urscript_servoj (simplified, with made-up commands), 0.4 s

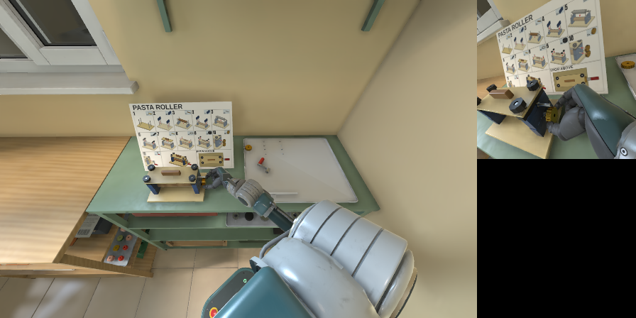R joints -20 23 0 124 18 -37 72, 470 -168 46, 51 65 -56, 79 -62 0, 14, tips 16 27 124, 16 67 125, 6 45 63, -10 43 56, -22 42 51. Torso joints 722. Base. Head -39 50. Camera 111 -52 619, 50 -40 -77, -63 -78 0
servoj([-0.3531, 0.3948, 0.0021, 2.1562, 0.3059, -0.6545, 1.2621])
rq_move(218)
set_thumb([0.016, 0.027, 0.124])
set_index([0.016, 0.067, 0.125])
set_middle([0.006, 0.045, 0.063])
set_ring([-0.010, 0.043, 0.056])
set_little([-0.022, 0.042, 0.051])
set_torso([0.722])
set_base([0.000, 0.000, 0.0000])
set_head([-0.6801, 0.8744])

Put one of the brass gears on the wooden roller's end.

servoj([-0.3324, 0.3793, -0.0102, 2.1509, 0.2905, -0.6702, 1.2613])
rq_move(255)
set_thumb([0.018, 0.044, 0.120])
set_index([0.018, 0.051, 0.120])
set_little([-0.021, 0.042, 0.051])
